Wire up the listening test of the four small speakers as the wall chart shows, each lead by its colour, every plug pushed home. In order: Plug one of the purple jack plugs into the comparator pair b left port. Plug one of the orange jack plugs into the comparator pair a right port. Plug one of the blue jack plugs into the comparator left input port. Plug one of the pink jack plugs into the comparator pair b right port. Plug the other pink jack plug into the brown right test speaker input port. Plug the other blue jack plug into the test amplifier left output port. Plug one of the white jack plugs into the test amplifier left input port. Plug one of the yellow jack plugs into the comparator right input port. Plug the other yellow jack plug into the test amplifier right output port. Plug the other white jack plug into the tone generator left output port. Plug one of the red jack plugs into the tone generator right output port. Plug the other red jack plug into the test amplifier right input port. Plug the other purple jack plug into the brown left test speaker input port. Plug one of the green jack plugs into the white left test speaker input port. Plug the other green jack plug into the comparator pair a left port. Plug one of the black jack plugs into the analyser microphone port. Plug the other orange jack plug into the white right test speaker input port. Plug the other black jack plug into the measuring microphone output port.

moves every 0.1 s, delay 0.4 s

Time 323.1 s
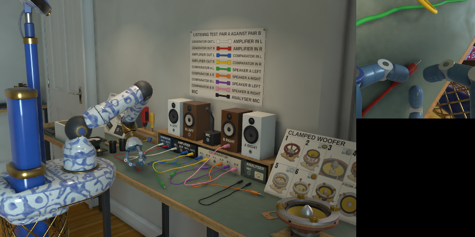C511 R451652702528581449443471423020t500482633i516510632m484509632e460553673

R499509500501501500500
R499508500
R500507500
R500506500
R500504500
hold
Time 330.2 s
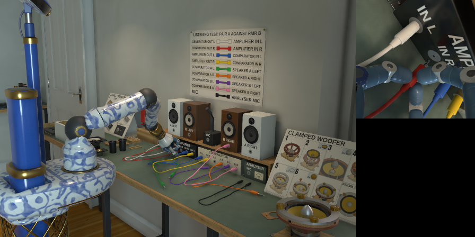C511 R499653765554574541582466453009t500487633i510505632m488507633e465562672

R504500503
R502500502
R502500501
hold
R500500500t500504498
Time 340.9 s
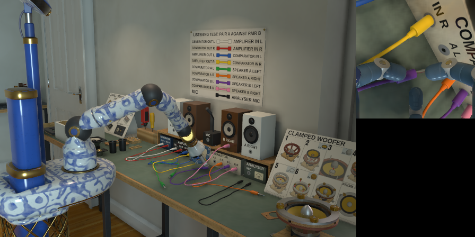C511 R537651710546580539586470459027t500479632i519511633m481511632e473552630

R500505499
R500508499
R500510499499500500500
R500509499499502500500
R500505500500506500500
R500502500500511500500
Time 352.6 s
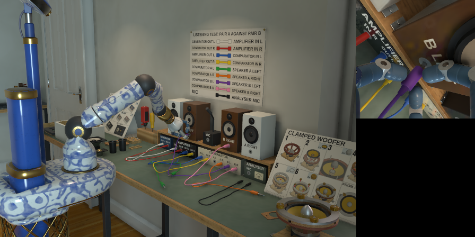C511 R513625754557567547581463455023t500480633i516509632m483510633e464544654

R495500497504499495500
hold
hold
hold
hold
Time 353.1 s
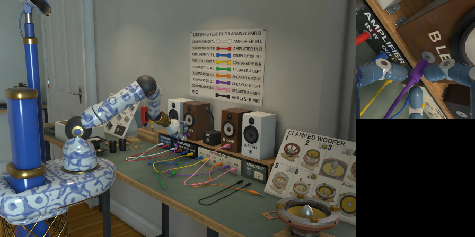C511 R510625752563558552577459452023t500480632i517509633m483510633e466545650

Rt500505500i495498500m505497499
hold
Ri495498500
Rt500504500i495497500m504497500
Rt500504500i496497500m504498500
Rt500504500i496497500m504498500
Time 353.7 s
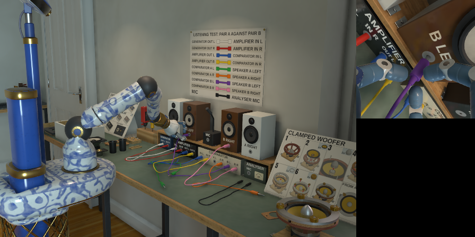C511 R509625751564555554577458451020t500482633i515509633m484509633e467546650

Rt500504500i495497500m504498500
Rt500502500i500500499m500499500
Rt500503497i495497495m505497496
Rt500504497i493496495m506496496
R501500500500501500500
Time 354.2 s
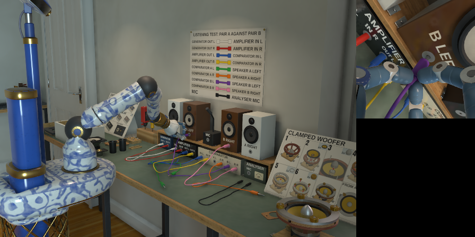C511 R509625751564555554577458451007t500488633i510506633m490506633e467546650

R501500501m507496496
R502500502500501499500t500505497i493496496m507496495
R505499503t500506496i492496495m508496494
R507499505m509495494
R508500507t500507495i491495494m510495493
R510500508t500508495
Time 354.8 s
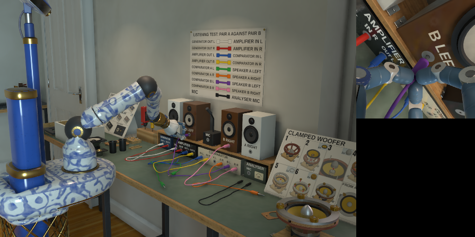C511 R509625751565555553576458451006t500489633i509505632m490505633e466546650

R510501508i490495493
R509500506t500509495m512494492
R508500506e504507501
Rt500509494i489494492m513494491e504507501
hold
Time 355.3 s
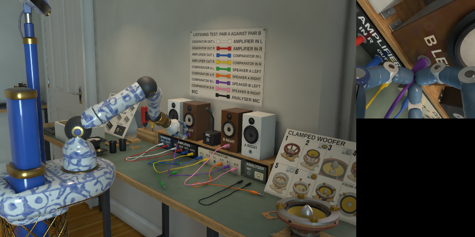C511 R512625753565555553576458450006t500488633i508504632m489505633e466546651

R508501506
hold
hold
R505501503
R502501501t500507496i492496495m510495494
R502501501t500502498i497498498m504498498
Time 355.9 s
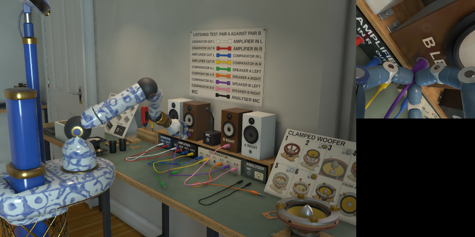C511 R512625754565555553576458451006t500488632i507504631m489505632e467548651

R502501501t500499500i501500500m499500500
Rt500498500i501501500m499501500
Rt500498500i502502500m498501500
Rt500497500i503502500m497502500
Rt500494500i507504500m494503500
Rt500493500i507504501m496503500
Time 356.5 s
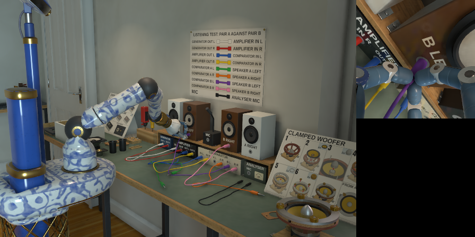C511 R512625754565554553576458450006t500487632i507504631m489505632e467547651

Rt500496501
Rt500499501m499502501
Ri502501501
R499499499t500501500
R498499498
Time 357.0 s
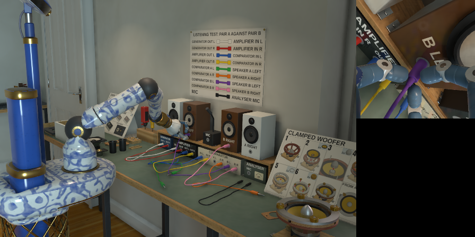C511 R512625754565554553576458450020t500480632i514508631m484508632e467548651

R496497497
R495495497
R497496498
hold
hold
R499497499
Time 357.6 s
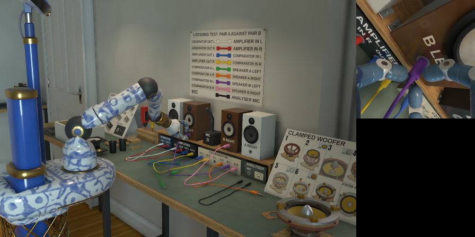C511 R511624753565554553576458450022t500481633i516509632m483509633e467547651

R498493497
R495487495
R493482494
R491479492
R490480492
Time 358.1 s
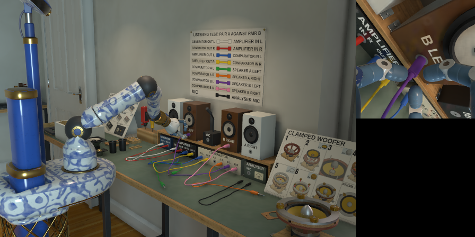C511 R510623752565554553576458450022t500481633i516509632m483509633e466545650

R492484493
R494490495
R497495498
hold
hold
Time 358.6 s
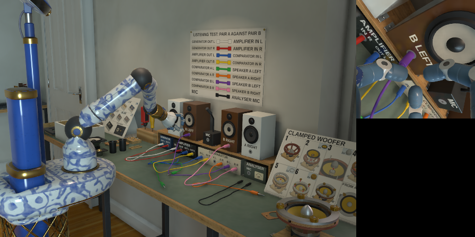C511 R506613748565554553576458450022t500481633i516509632m483509633e461537646

hold
hold
B500494500
B500487500
B500485500
B500491500
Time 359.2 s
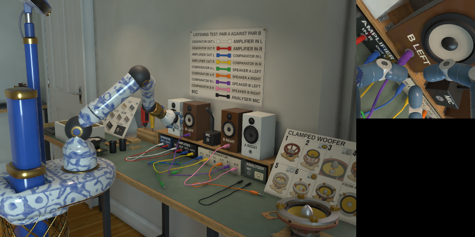C511 R505611748565554553576458450022t500481633i516509632m483509633e459534645

hold
hold
hold
hold
hold
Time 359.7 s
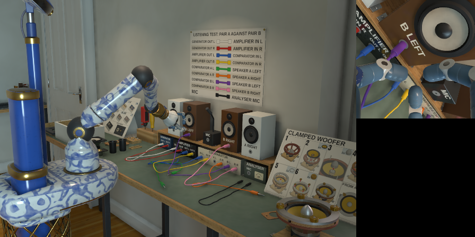C511 R508611744565554553576458450022t500481633i516509632m483509633e463534641

R499499499500501500500
R497498498500503500500
R495498497500505501500
R493498495500508501500
R490499493500511501500
R488499492500513502500
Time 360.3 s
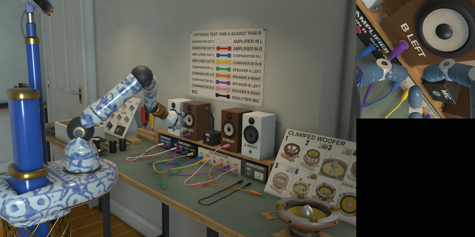C511 R508611744565554553575458450022t500481633i516509632m483509633e462534641

R487499491499516502500
R485499489499518502500
R484499488499519502500
R484499488500519502500e495502517
R484500489500519503500
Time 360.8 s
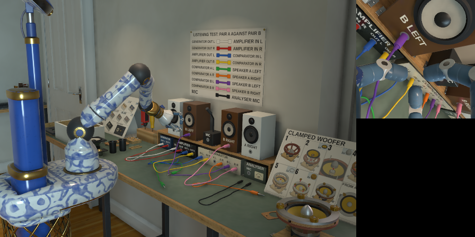C511 R504610740572556542567460438022t500481633i516509632m483509633e459531645

R485500489499519503500
R485500489499519502500
R484500489499519502500
R484499489499520503500
R485499488500520503500
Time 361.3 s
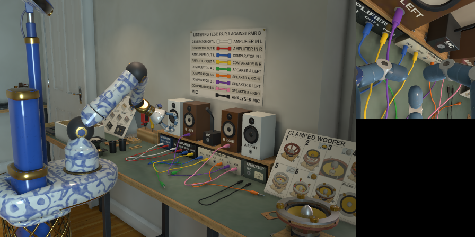C511 R495610733579559516545462419022t500481633i516509632m483509633e455531654

R485500488500519502500
R486501488499519502500e499510514
R488501489499519502500e501511513
R491502489500519502500
R494504489501519502500
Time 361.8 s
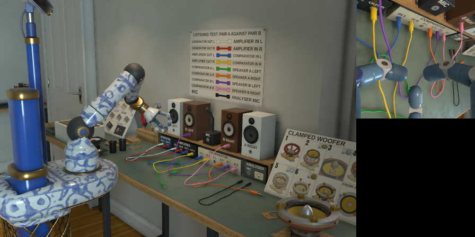C511 R487610726576563488516463408022t500481633i516509632m483509633e452533663

R498506489501519502500e499506509
R502508488501519502500e497504508
R505510488501518502500
R509511489502518501500
R511512489502519501500
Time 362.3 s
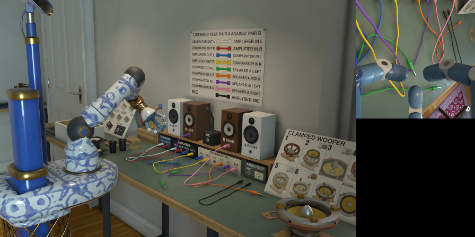C511 R481611719565566463484464408022t500481633i516509632m483509633e452537668

R511512488502519501500
R511512488502518501500e503507503
R512512488502518501500
R512511489503518500500
R512512488503518501500
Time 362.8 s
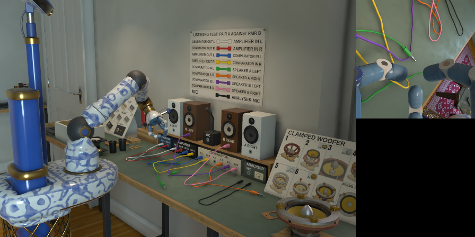C511 R483617712546569445454466418022t500481633i516509632m483509633e454542672

R512512488502518501500
R511512488502518501500
R511512488502518501500
R512513487502518501500
R512513488502518501500
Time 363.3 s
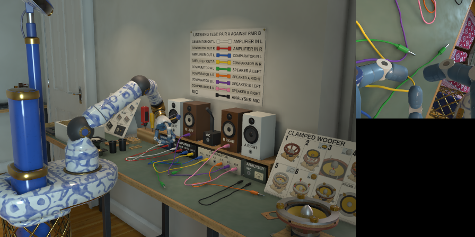C511 R489624706524573436429468437022t500481633i516509632m483509633e458548672

R511512490503518500500
R511512491503518500500
R510513493502518500500
R510513496502518500500
R509513499502518500500
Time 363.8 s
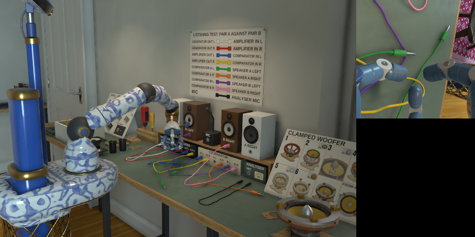C511 R495631699500575434412468464022t500481633i516509632m483509633e464556670

R508513500502517499500
R506513501502514499500
R504512501502512499500
R503511500501509499500
R502509499501506500500
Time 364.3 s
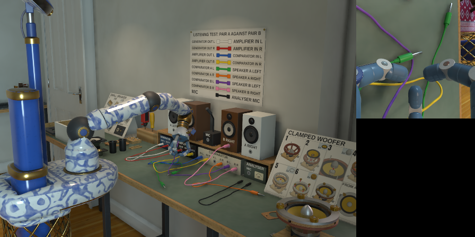C511 R499638696478578441405469495022t500481633i516509632m483509633e469566669

R500506499501504500500
R499504498
hold
R500501500
hold
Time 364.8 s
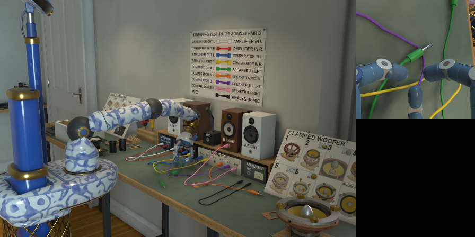C511 R501644697467580449406470513022t500481633i516509632m483509633e471573668

hold
R500500499501501499500t500503500i498499500m503499500
R499501498503502497500t500505500i496498500m505498500
R499502497506502495500t500505500m505497500
R499503496509503494500t500504500i496498500m505497500
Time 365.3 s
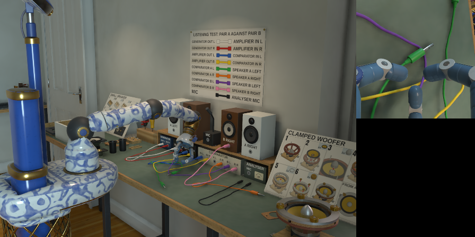C511 R501646696467580450406470515022t500481633i516509632m483509633e472573668

R498504496511505492500t500504500i496498500m505497499
R497505495512506491500t500504500i496498500m505497499
R497506495512505491500t500504500i496497500m505497500
R498507496511504492500t500504500i496497500m504498500
R498509497508503494500t500505500i496497500m504498500
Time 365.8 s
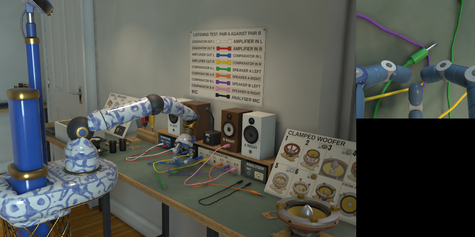C511 R501647695471586458404475516012t500486633i513507633m488507633e473566660

R499510498506503497500t500505500i495498500m503498500
R500511499t500501499i498499498m503498498
R500512499t500503498i496498497m505497497
R500511500500500499500i495497496
R500510500t500504498m505497497
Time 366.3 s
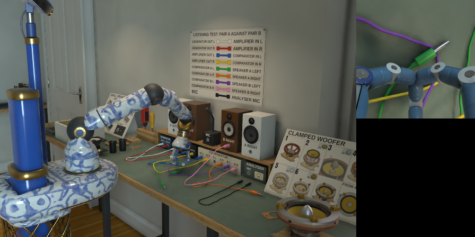C511 R500651694482596477403486520001t500492633i508504633m494504633e474553647

R500507500
R500505500
R500505500t500505497i494497496m507495495
Ri494497497
R500505499
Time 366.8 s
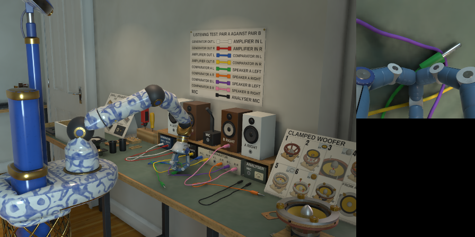C511 R500657694483597480403487521000t500492633i507504633m494504634e475555646

hold
hold
hold
R499504499
R500503499501499500500
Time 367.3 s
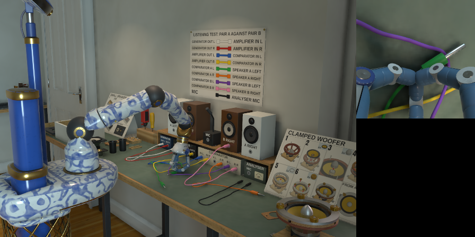C511 R500658694483597480403487521000t500493633i506503632m495504633e475556646

R500502500501497500500
R500502501500494500500
R500501502500489500500
R500501502500486500500
R501500502500484500500
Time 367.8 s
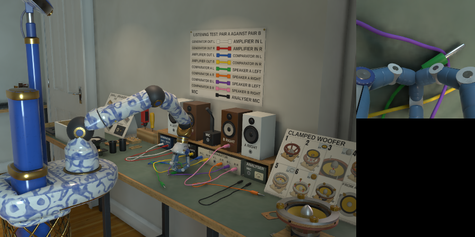C511 R500658694483597480403487520000t500493633i506503632m495504633e475555646

R501500503501482500500
R501500503501481500500
R501500503500482500500
R501500503500482500500
R501500502500482499500
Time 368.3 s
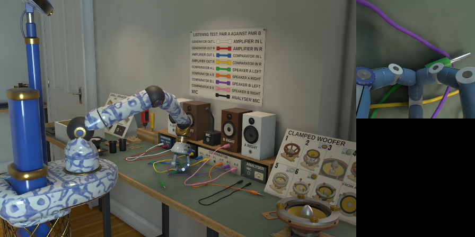C511 R501658695488597477401487497000t500493633i507503633m495503634e474556647

R501499502500482499500
R500499502500481500500
R501500502500481500500e501500497
R501500501500482500500
R501500501500482500500
